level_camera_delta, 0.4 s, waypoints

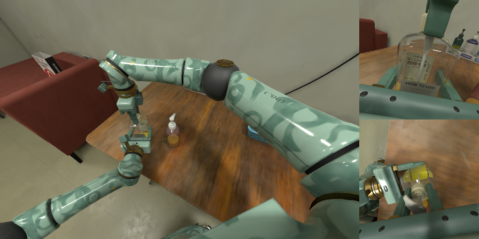R -176 388 362, 1 100 0, -5 0 100, 31. L -174 476 372, -2 13 99, 100 1 1, 72. Base. Head -20 48. Camera 557, 0 74 67, 100 0 0

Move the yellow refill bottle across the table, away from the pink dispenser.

R499500501500545501492 L500501500500499501495 B500500500 E501500
